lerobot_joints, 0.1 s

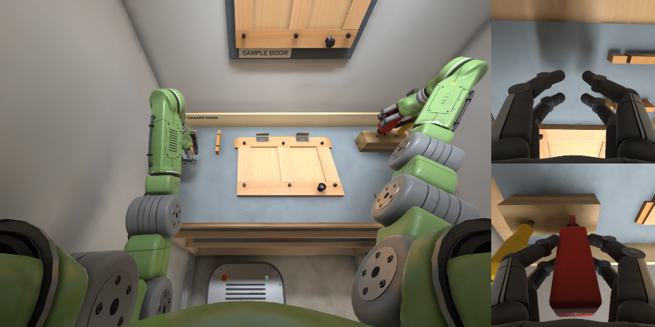R joints 38 71 -3 40 153 115 15, 655 -585 170, 30 1 -95, -2 100 0, 35, tips 18 -25 146, 18 26 146, -18 26 146, -18 -25 146. L joints 3 -6 83 35 121 147 -62, 535 218 103, 0 0 -100, 100 0 0, 22, tips 19 19 146, 18 -19 147, -18 -20 147, -18 20 146. Torso joints 704. Base. Head 0 56. Camera 106 -3 689, 56 0 -83, 0 -100 0
{"right_j1.pos": 38.0, "right_j2.pos": 70.7, "right_j3.pos": -2.9, "right_j4.pos": 39.9, "right_j5.pos": 152.8, "right_j6.pos": 115.1, "right_j7.pos": 14.9, "right_grip.pos": 28, "right_thumb_x.pos": 18.5, "right_thumb_y.pos": -24.6, "right_thumb_z.pos": 145.8, "right_index_x.pos": 18.4, "right_index_y.pos": 26.4, "right_index_z.pos": 145.8, "right_middle_x.pos": -18.4, "right_middle_y.pos": 26.0, "right_middle_z.pos": 145.7, "right_ring_x.pos": -18.4, "right_ring_y.pos": -24.8, "right_ring_z.pos": 145.5, "left_j1.pos": 2.8, "left_j2.pos": -5.6, "left_j3.pos": 83.2, "left_j4.pos": 34.8, "left_j5.pos": 120.7, "left_j6.pos": 147.0, "left_j7.pos": -62.4, "left_grip.pos": 18, "left_thumb_x.pos": 18.5, "left_thumb_y.pos": 19.4, "left_thumb_z.pos": 146.5, "left_index_x.pos": 18.4, "left_index_y.pos": -19.1, "left_index_z.pos": 146.8, "left_middle_x.pos": -18.4, "left_middle_y.pos": -19.6, "left_middle_z.pos": 146.7, "left_ring_x.pos": -18.4, "left_ring_y.pos": 19.9, "left_ring_z.pos": 146.5, "t1.pos": 704.1, "forward.pos": 0.0, "left.pos": 0.0, "turn_left.pos": 0.0, "pan.pos": -0.1, "tilt.pos": 56.0}

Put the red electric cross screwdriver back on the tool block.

{"right_j1.pos": 38.0, "right_j2.pos": 70.8, "right_j3.pos": -2.9, "right_j4.pos": 39.8, "right_j5.pos": 152.9, "right_j6.pos": 115.2, "right_j7.pos": 14.8, "right_grip.pos": 17, "right_thumb_x.pos": 18.5, "right_thumb_y.pos": -15.5, "right_thumb_z.pos": 143.8, "right_index_x.pos": 18.4, "right_index_y.pos": 13.4, "right_index_z.pos": 142.8, "right_middle_x.pos": -18.4, "right_middle_y.pos": 13.1, "right_middle_z.pos": 142.7, "right_ring_x.pos": -18.4, "right_ring_y.pos": -11.8, "right_ring_z.pos": 142.5, "left_j1.pos": 2.8, "left_j2.pos": -5.5, "left_j3.pos": 83.2, "left_j4.pos": 34.8, "left_j5.pos": 120.8, "left_j6.pos": 147.0, "left_j7.pos": -62.4, "left_grip.pos": 18, "left_thumb_x.pos": 18.5, "left_thumb_y.pos": 19.3, "left_thumb_z.pos": 146.7, "left_index_x.pos": 18.4, "left_index_y.pos": -19.4, "left_index_z.pos": 147.3, "left_middle_x.pos": -18.4, "left_middle_y.pos": -19.9, "left_middle_z.pos": 146.8, "left_ring_x.pos": -18.4, "left_ring_y.pos": 20.0, "left_ring_z.pos": 146.4, "t1.pos": 704.2, "forward.pos": 0.0, "left.pos": 0.0, "turn_left.pos": 0.0, "pan.pos": -0.1, "tilt.pos": 56.0}
